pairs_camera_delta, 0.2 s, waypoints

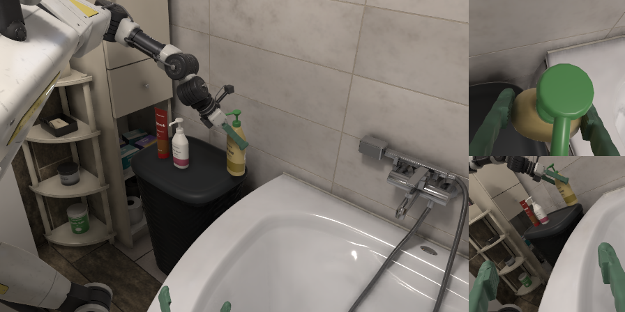R -83 310 889, -8 -46 88, 92 32 25, 124. L 9 -60 1435, 54 55 63, 41 49 -77, 81. Camera 892, 3 -85 -52

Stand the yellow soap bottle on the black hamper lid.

R: position x=+0 y=+0 z=+0 | L: position x=-99 y=-11 z=+17 rotation rx=+0.0 ry=-1.0 rz=-0.3 grip=-10
